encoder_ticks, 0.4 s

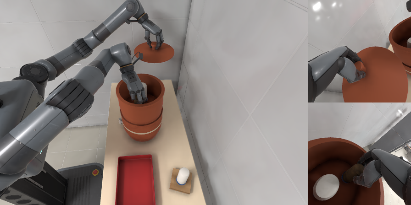R joints 123 6 -96 69 110 -107 151, 518 132 329, 0 0 -100, 29 -96 0, 39, tips 17 21 123, 26 77 124, 6 76 124, -13 41 62. L joints 58 67 -13 71 88 -88 -24, 656 427 427, 8 -6 -100, -81 58 -10, 19, tips 18 -29 123, 25 -65 124, 6 -64 124, -14 -58 121. Torso joints 552. Camera 471 -431 908, 15 66 -74, 98 -20 2
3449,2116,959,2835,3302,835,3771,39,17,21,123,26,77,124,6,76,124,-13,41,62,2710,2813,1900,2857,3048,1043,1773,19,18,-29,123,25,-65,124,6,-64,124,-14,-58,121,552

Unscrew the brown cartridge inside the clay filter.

3462,2284,954,3132,3110,1043,3508,24,21,60,108,24,53,118,6,53,116,-13,41,59,2712,2815,1901,2859,3049,1041,1775,4,24,-66,107,23,-41,115,6,-47,115,-14,-58,121,551
